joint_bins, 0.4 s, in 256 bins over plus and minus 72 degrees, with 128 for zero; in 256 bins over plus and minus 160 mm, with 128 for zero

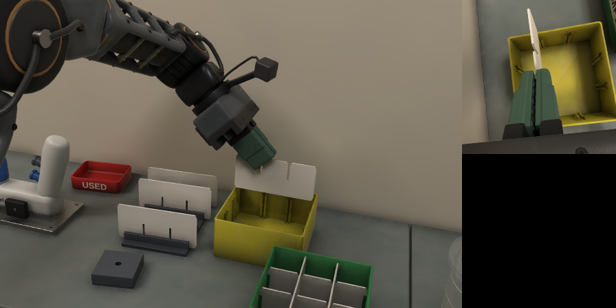R joints -17 32 80 -48 71 -78, 611 30 133, 27 -65 -71, -92 -39 1, 1. Torso joints 351. Base. Camera 27 -390 467, 70 57 -42, 65 -76 4

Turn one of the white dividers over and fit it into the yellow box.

128 129 129 127 126 130 0 128 128 128 128
